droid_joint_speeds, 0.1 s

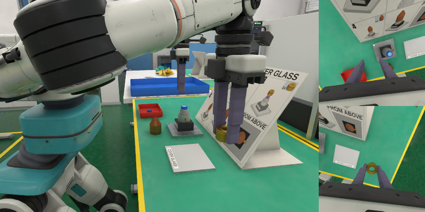R joints 104 45 -87 87 -80 103 -153, 503 -257 953, 0 0 -100, 29 -96 0, 39. L joints 108 41 -89 99 105 -100 60, 452 184 958, 0 0 -100, 0 -100 0, 58. Torso joints 257. Base. Camera 361 -658 1139, 0 96 -29, 100 0 -1

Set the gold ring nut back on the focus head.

[-0.03, -0.46, 0.04, 0.06, 0.09, -0.07, 0.13, 0.81, 0.11, 0.57, -0.02, 0.04, -0.01, -0.18, -0.51, 0.45, -0.005, 0.000, 0.000, 0.00]
